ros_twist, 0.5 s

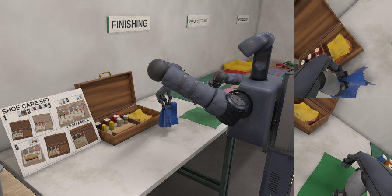R 446 -237 99, 0 9 -100, 100 -2 0, 64, tips 15 7 124, 23 86 125, 7 86 125, -10 40 66, -21 39 60. L 501 59 152, -25 0 -97, -97 -2 25, 0, tips 13 -32 124, 24 -45 124, 6 -47 125, -10 -43 56, -22 -42 51. Base. Camera -308 1199 680, 61 -72 -33, -76 -65 3

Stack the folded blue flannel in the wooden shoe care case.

right_twist: {linear: {x: 0.000, y: 0.000, z: 0.000}, angular: {x: 0.00, y: 0.00, z: 0.00}}
right_gripper: {position: 0.064}
right_thumb: {thumb_x: 0.000, thumb_y: 0.000, thumb_z: 0.000}
right_index: {index_x: 0.000, index_y: 0.000, index_z: 0.000}
right_middle: {middle_x: 0.000, middle_y: 0.000, middle_z: 0.000}
right_ring: {ring_x: 0.000, ring_y: 0.000, ring_z: 0.000}
right_little: {little_x: 0.000, little_y: 0.000, little_z: 0.000}
left_twist: {linear: {x: 0.043, y: 0.001, z: -0.016}, angular: {x: 0.00, y: 0.03, z: 0.00}}
left_gripper: {position: 0.000}
left_thumb: {thumb_x: 0.000, thumb_y: 0.000, thumb_z: 0.000}
left_index: {index_x: 0.000, index_y: 0.000, index_z: 0.000}
left_middle: {middle_x: 0.000, middle_y: 0.000, middle_z: 0.000}
left_ring: {ring_x: 0.000, ring_y: 0.000, ring_z: 0.000}
left_little: {little_x: 0.000, little_y: 0.000, little_z: 0.000}
cmd_vel: {linear: {x: 0.000, y: 0.000}, angular: {z: 0.000}}
